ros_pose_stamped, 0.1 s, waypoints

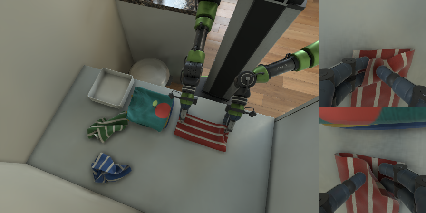R 443 -153 32, 46 9 -88, -87 -17 -47, 17, tips 0 -18 145, 12 16 146, -12 17 146. L 406 56 32, 46 7 -88, 87 13 47, 8, tips 0 14 146, 12 -12 146, -12 -12 147. Base. Camera 709 -109 831, -32 -20 -93, -43 90 -5
right_pose: {position: {x: 0.4427, y: -0.1532, z: 0.0324}, orientation: {x: -0.749, y: 0.617, z: -0.153, w: 0.186}}
right_gripper: {position: 0.0175}
right_thumb: {thumb_x: 0.0000, thumb_y: -0.0179, thumb_z: 0.1454}
right_index: {index_x: 0.0115, index_y: 0.0163, index_z: 0.1463}
right_middle: {middle_x: -0.0115, middle_y: 0.0170, middle_z: 0.1465}
left_pose: {position: {x: 0.4059, y: 0.0562, z: 0.0317}, orientation: {x: 0.632, y: 0.736, z: 0.185, w: 0.157}}
left_gripper: {position: 0.0084}
left_thumb: {thumb_x: 0.0000, thumb_y: 0.0136, thumb_z: 0.1455}
left_index: {index_x: 0.0115, index_y: -0.0120, index_z: 0.1463}
left_middle: {middle_x: -0.0115, middle_y: -0.0119, middle_z: 0.1466}
base: {forward: 0.0000, left: 0.0000, turn_left: 0.000}

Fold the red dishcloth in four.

right_pose: {position: {x: 0.4383, y: -0.1542, z: 0.0320}, orientation: {x: -0.750, y: 0.617, z: -0.151, w: 0.185}}
right_gripper: {position: 0.0251}
right_thumb: {thumb_x: 0.0000, thumb_y: -0.0228, thumb_z: 0.1454}
right_index: {index_x: 0.0115, index_y: 0.0212, index_z: 0.1468}
right_middle: {middle_x: -0.0115, middle_y: 0.0208, middle_z: 0.1469}
left_pose: {position: {x: 0.4011, y: 0.0560, z: 0.0323}, orientation: {x: 0.632, y: 0.737, z: 0.181, w: 0.157}}
left_gripper: {position: 0.0194}
left_thumb: {thumb_x: 0.0000, thumb_y: 0.0176, thumb_z: 0.1455}
left_index: {index_x: 0.0115, index_y: -0.0160, index_z: 0.1463}
left_middle: {middle_x: -0.0115, middle_y: -0.0159, middle_z: 0.1466}
base: {forward: 0.0002, left: 0.0000, turn_left: 0.000}
